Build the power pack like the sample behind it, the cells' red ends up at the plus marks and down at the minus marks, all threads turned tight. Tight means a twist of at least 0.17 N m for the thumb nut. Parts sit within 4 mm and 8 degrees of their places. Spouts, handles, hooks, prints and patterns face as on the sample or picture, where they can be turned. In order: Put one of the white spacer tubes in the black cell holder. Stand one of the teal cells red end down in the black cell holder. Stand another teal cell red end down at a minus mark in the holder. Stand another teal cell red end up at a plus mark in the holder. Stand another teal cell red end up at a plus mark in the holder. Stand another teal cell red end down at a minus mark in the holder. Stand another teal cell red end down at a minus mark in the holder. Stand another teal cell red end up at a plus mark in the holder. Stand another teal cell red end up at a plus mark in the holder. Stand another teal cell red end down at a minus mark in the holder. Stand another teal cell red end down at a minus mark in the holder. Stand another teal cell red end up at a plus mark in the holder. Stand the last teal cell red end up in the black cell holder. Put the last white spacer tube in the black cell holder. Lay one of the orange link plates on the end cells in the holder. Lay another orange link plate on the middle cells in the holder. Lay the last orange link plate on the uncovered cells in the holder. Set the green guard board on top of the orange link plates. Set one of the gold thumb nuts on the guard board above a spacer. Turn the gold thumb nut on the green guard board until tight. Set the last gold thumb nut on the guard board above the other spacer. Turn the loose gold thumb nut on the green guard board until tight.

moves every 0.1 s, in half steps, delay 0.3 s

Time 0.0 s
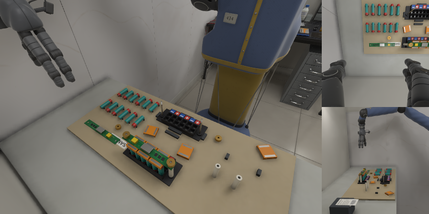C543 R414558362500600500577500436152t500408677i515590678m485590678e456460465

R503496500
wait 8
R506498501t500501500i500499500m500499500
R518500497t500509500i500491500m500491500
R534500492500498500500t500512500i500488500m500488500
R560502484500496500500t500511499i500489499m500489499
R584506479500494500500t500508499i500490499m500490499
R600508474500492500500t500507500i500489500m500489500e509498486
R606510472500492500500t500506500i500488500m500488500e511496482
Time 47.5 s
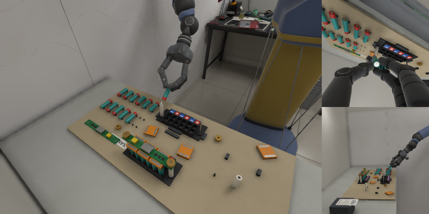C543 R503598394465569436593523473003t500485676i515517679m485504675e520501552

R503482473535478494500
R503490473534478492500
R503498473531476492500
R503502473530474490500
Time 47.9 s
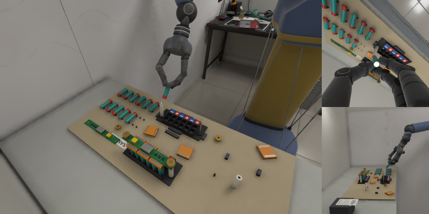C543 R503593389473583451596527493003t500485676i515517679m485504675e513507537

R503504473529476492500t500507498i500486495
R505504476522480494500
R507502485516486495500
R505500489512490496500e492494451
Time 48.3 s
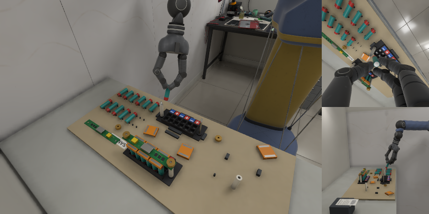C543 R502592384485593467597520516003t500485676i515517679m485504675e507513518

R505502489512490496500e492478459
R502500489512490496500e492464459
R502500489512490496500e493462460
R502498489512490496500e494460458
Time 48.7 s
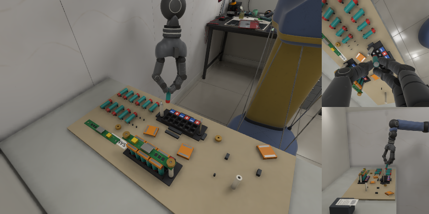C543 R503593381493597479595513529003t500485677i515516679m485504675e504514505

R503498490513488498500
R503496490513488498500
R502506489514488495500
R501516484515486494500e500452436
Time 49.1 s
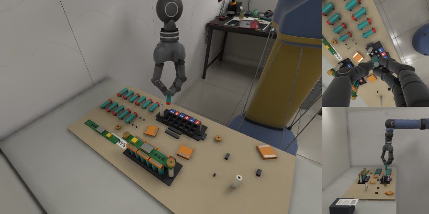C543 R502594379498599487592507537003t500484677i515516679m485504675e502506496

R502532486515486497500e502458432
R501544492509492499500e504468450
R502548499504498499500e502484472
R501534502e501494484
